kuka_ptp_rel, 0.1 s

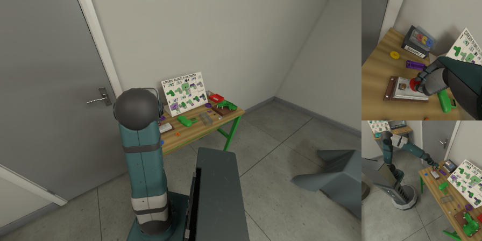R joints 72 14 114 15 0, 239 -502 93, 0 0 -100, 31 -95 0, 2, tips 15 35 125, 24 54 126, 7 50 124. Torso joints 485. Base. Head -78 40. Camera -43 90 647, 16 -75 -64, -98 -21 0

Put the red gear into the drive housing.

PTP_REL {A1 0.23, A2 0.70, A3 0.26, A4 -0.97, A5 0.92}
GRIP(0.0)
